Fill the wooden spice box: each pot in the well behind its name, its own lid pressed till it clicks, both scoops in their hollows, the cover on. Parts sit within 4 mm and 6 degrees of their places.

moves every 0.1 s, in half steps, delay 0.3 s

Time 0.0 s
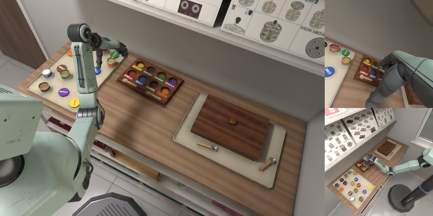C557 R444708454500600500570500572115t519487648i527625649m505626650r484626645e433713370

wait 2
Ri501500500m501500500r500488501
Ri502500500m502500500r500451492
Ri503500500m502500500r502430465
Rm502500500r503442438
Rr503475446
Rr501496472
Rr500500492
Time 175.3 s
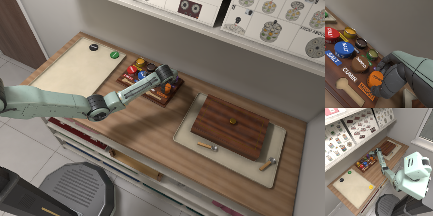C557 R516757455499600499535501594052t519519649i531589650m507590650r487551568e436719387

R500496500t500500499i500501500m500501500
R499486502t500496500i500505500m500505500r500500501
R499472502i500506500m500507500r500498505
R496462499t500498500m500505500r500497508
R490460497r500498508
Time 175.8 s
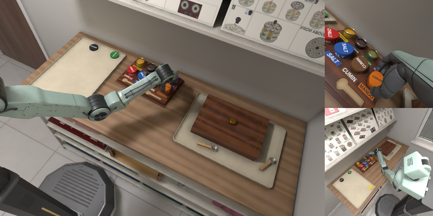C557 R516757455499600499535502594056t519517648i531591650m507592650r487551568e436718387

R465476493500498500500t500501500m501500500r500499506
R437496489499494502500
R414506483499490502500r500500502
R399506479499486502500
R392506478499482502500
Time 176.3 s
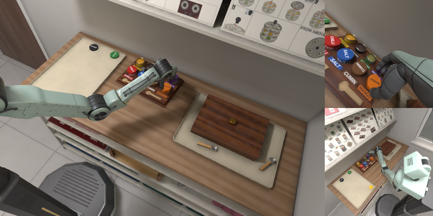C557 R510749454499600499534502594064t519514648i531597650m508598650r487548578e433722387

R392506478500480503500
R392508478500480503500
R393510477499480502500
R392508478499480502500
R392506478499482504500
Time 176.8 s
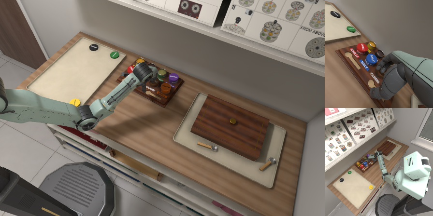C557 R482750448500600499519501598064t519514648i531597650m509598650r487548579e416737380

R392508478499482504500
R392508478500480503500
R392506478500480503500
R392506478499480502500
R391508477499480502500
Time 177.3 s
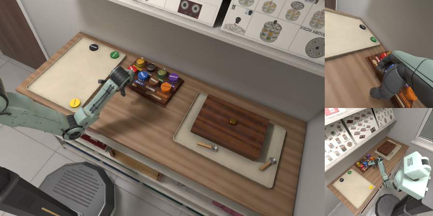C557 R453752442501600499502501600064t519514648i531597650m509598650r487548579e398746373

R392508478500480503500
R393508477499480504500
R393510477499480502500
R392512478499480502500
R394514479500482503500
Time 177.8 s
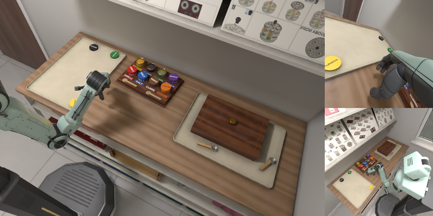C557 R423753436501600500484500599064t519514648i531597650m509598650r487548579e381752364

R402518478500486503500
R415522481500488503500
R443524488
R469522494
R488514498
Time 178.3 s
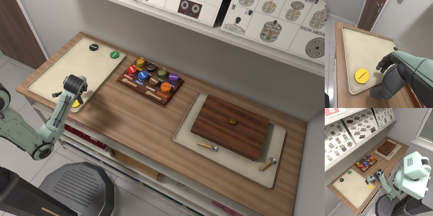C557 R395757430501600500468501595064t519514648i531597650m509598650r487548579e366753349

hold
R500500500
hold
hold
hold
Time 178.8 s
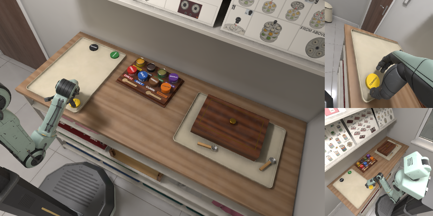C557 R389761428500600500467500594064t519514648i531597650m509598650r487548579e363753345

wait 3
R500512500500498500500
R500524500
R500528500
R498526499t500502500i500498500m500498500
R500520500t500505500i500495500m500495500
R500514500t500505500
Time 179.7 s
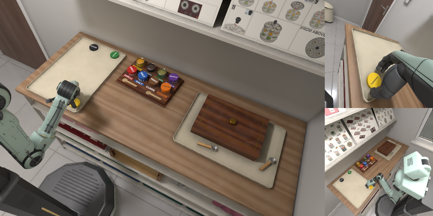C557 R389765428500600500466500594064t519514648i531597650m509598650r487548579e361753343

Rt500505500i500495500m500495500
R500502500t500504500i500494500m500495500
Rt500499500i500499500m499500500
R500504500t500504500i499499500m500499500r500500499
Rt501507499i499498499r500500496
hold
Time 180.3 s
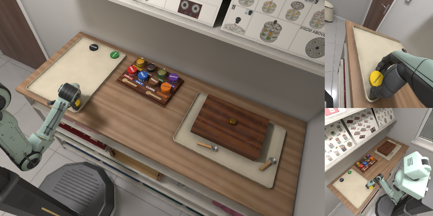C557 R389768428500600500466500594055t519518649i531591650m508592650r487548579e360752341

R500504500t501507499i500497499m500497499r500500496
R500502500i500496500r500500497
R500490500r500500497
R502474501r500501497
R508458506
R519450515
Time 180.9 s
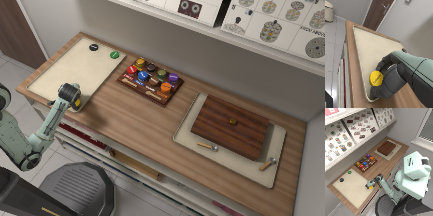C557 R389768428500600500466500594053t520519648i531591650m508592649r487548574e360752341

R543454536500502500500r500501498
R565466557502504501500
R576478568502504501500
R581482572503504500500
R582486570503506500500
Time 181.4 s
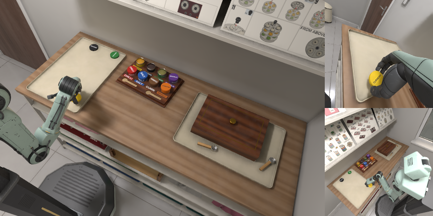C557 R396757434500600501467499594053t520519648i531591650m508592649r487550570e372753357

R582488570504506501500
R584490572506506499500
R584492572504506498500
R581494572504506498500
R581494572506506499500
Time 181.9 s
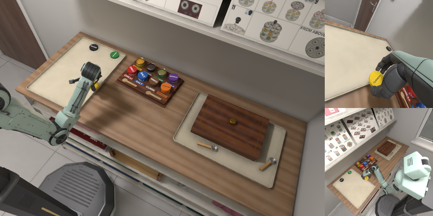C557 R418752454498600503471497596053t520519648i531591650m508592649r487550569e390748376

R584492572506506499500
R582492570504506498500
R581494572504506498500
R582494573506506499500t499506500r500501500
R584492572506506499500
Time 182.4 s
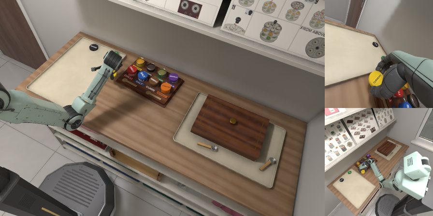C557 R441750474498600505476494597053t520519648i531591650m508592649r487550569e406738391

R582492570507506498500
R576494565505506497500
R571496562504506498500
R559498552504504498500
R546500542
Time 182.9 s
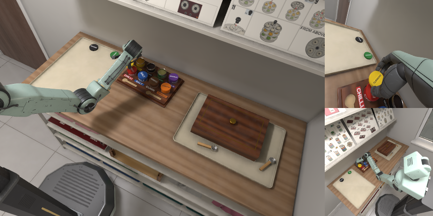C557 R464748494497600508481491598053t518519649i531591650m508592649r487551569e421721405

R527512527
R510522510t501507500m500497500
R500522500
R498512499
hold
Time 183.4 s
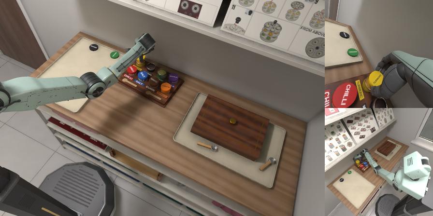C557 R477749505497600509483490598053t518519649i531591650m508592649r487551569e428709411

hold
hold
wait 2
R497510498
R494518495497500500500
R495518496
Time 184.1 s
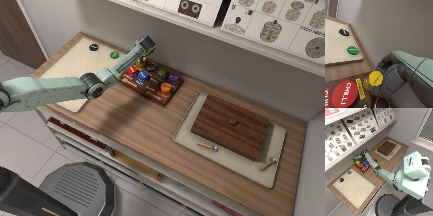C557 R477751505498599510483490598053t519519649i531591650m508592650r487551569e428710411

R498514499
R499510504
R498506509497500500500
R498504509487500497500
R499506507480500497500
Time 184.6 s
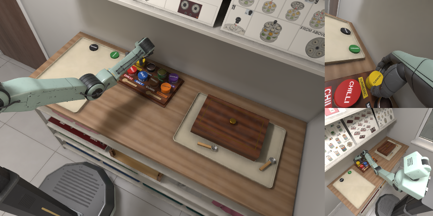C557 R476755504498600509483491598053t519519649i531591650m508592650r487551569e427711411

R499506504487500497500t502507499
hold
hold
hold
R499502502t500510498i499496499m500496499
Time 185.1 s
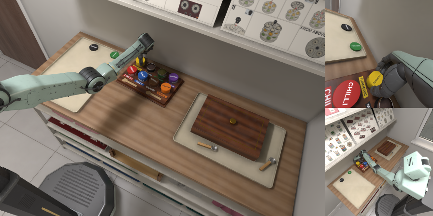C557 R476757506500600498483502598053t519519649i531590650m508592650r487551569e428705415

R499506502t501520497i499491499m500491498r500499501
R500510500t502531493i498486497m499486496
R500512500t502533492i498485497m499486496r500500499
R500516500t502534492i498484497m500485496
R500520500r500501498
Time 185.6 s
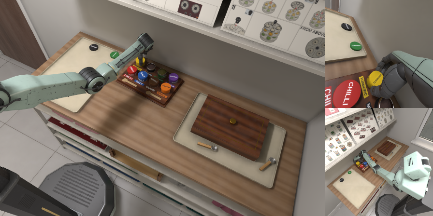C557 R476757506500600499483501598051t520520649i531590650m508591649r487550570e427705415

R500520500
hold
R500518503497500500500
hold
hold
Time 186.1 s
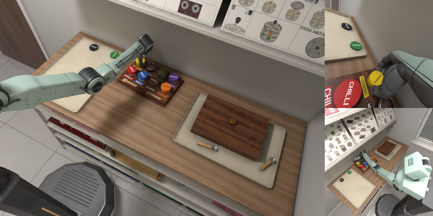C557 R476758506500600499483501599051t520520649i531589650m508590649r487551568e427705415

R500508500t501526495i499489498m500489498
R500500500t500509499i500496499m500496499
R502500501t500499500i499500500m500499500
R500498500i500501500m500501500
Rt500500499
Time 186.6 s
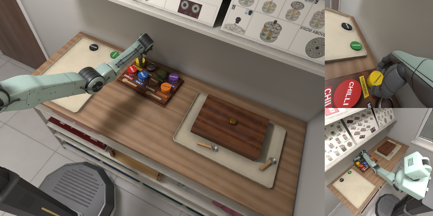C557 R476757506500600498483502599052t520519649i531589650m508591649r487551568e427705415

R500496500t500501500i500501500m500501500
R500486500t500498500i500503500m500503500
R500470500t500495500i499507500m500507500r500499503
R500446500t500496500i500506500m500505500r500499506
R499424502t500499500r500499506
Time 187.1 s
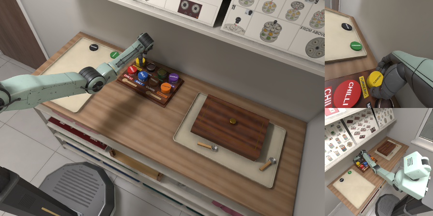C557 R476756506500600498483502598056t520517649i531592650m508593649r487551568e427705415

R491416505500496500500i500501500r500499506
R477424510500494500500r500498505
R457452519499492502500r500499504
R438480530499490502500r500499503
R420496539500490500500
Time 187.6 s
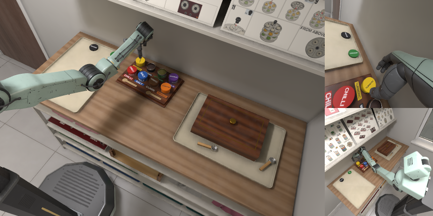C557 R473737507501600498481502598064t520514649i531597650m508598649r487549577e428702418

R410500543500488500500
R404500544502486501500
R405500542502488501500
R405500542500488500500
R405500545500488500500
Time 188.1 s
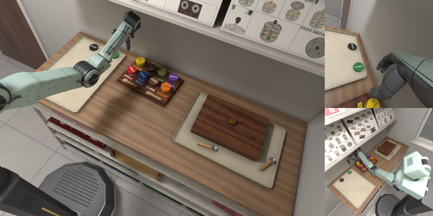C557 R451734517500600499470501595064t520514649i531598650m508598649r487548580e418704424

R405500545502488501500
R404500544502486501500
R405500542502486501500
R407500543502488501500
R407500543502488501500
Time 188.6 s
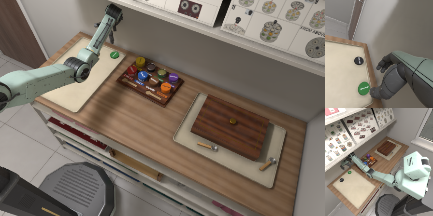C557 R425734530501600499459501591064t520514649i531598650m508598649r487548580e406704431

R411500542502488501500
R428512532500490500500
R450530524500492500500
R470558515502492501500
R484582508502490501500
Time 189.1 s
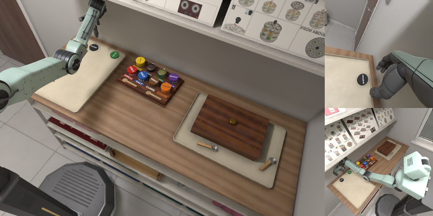C557 R400735541500600499448501586064t520514649i531598650m508598649r487548580e395699438

R493592502
R500584500503498500500
R501562498
R501536498
R501516498
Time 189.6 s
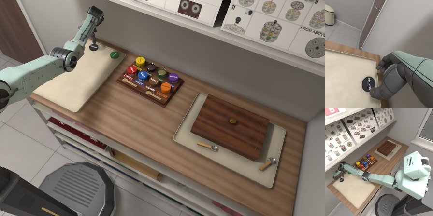C557 R395756543500600499443501582064t520514649i531598650m508598649r487548580e393699439

hold
hold
hold
hold
hold
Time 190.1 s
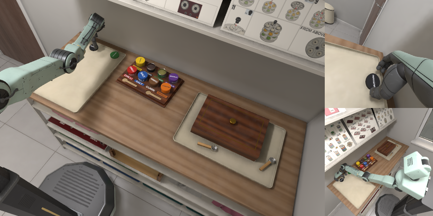C557 R395761543500600500443500582064t520514649i531598650m508598649r487548580e393700438

R500500500
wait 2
R500510500
R500520500
R500526500
R500526500t500502500i500498500m500499500
R500522500t500505500i500495500m500495500
R500512500t500505500
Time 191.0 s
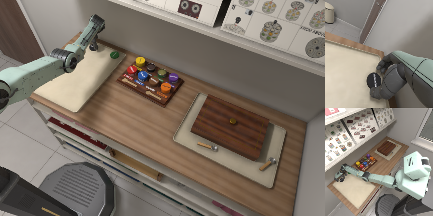C557 R395765543500600500443500582064t520514649i531598650m508598649r487548580e393699439

R502504501t500505500i500495500m500495500
R501502498t500504500i500495500m500495500
Rt500499500m500501500
R500504500t500503500i500499500m500499500r500500499
Rt500507500i500499500m500498500r500500497
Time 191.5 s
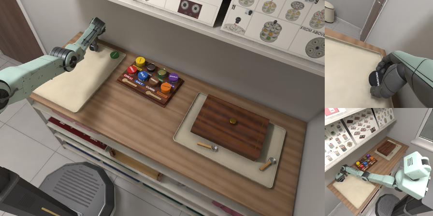C557 R396768543500600500443500582055t520519649i531592650m508593650r487548580e393698439

Rr500500496
R500506500t500508499i499497499m500497499r500500496
R500504500m500496499r500500496
R498492499r500500497
R500474500r500500497
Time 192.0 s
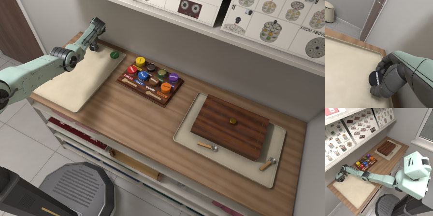C557 R396768543500600500443500582053t520519649i531591650m508592650r487548576e393698439

R508450496
R522436489i500497500r500501498
R548444475502506501500
R577458461502514501500
R594472452502518501500i500496500r500502498
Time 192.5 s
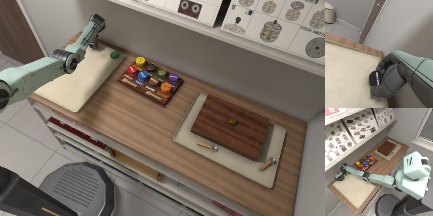C557 R398758542501600500443500582053t520520649i530591649m508592650r487548571e394701437

R600480452502518501500
R600488452502518501500
R600494452502518501500
R599498449502520501500
R599498449502520501500
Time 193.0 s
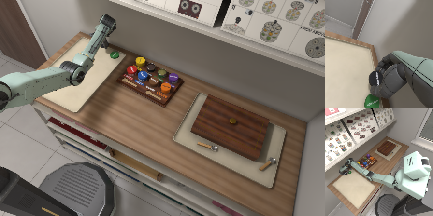C557 R422751530500600503457497590053t520520649i531591650m508592650r487551569e404711427

R598498450502518501500
R598498450502518501500
R600498452503520500500
R600498452503520500500
R598498450503518500500
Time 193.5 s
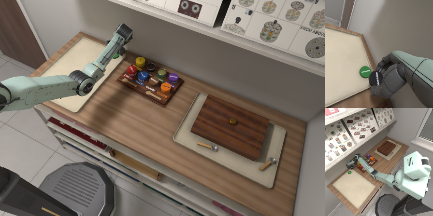C557 R450750516499600506474494596053t520520649i531591650m508592650r487551569e415715417

R598498450503518500500
R598498450503520500500
R597496452503520500500
R585498458502514501500
R569500465500508500500
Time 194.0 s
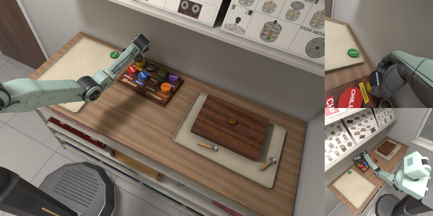C557 R478749502500600509493491599053t520520649i531591650m508592650r487551569e425714408

R543506478501504498500
R519514489
R505510497
hold
hold
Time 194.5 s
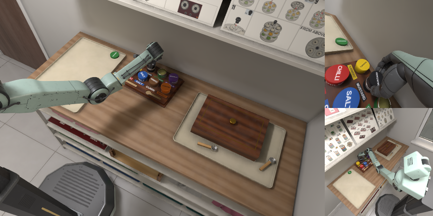C557 R494751494499599511500489599053t520520649i531591650m508592650r487551569e433710404

R500500500
Rt501507500
hold
hold
hold
hold
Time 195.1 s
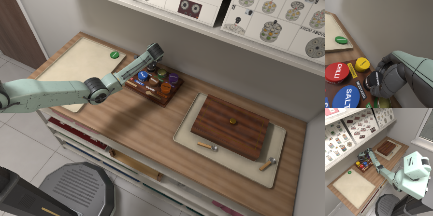C557 R494751494500599511500489599053t520519649i531591650m508592650r487551569e433710404

R500498500
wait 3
R497510498497500500500
R494520495496500502500
R494520498
R497514500
R499508504
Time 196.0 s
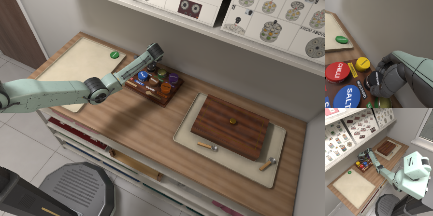C557 R493753494499600509500491600053t520519649i531591650m508592650r487551569e433711404

R501506508497500500500
R500506510487500500500
R499508507480500499500
R499504504486500499500
hold
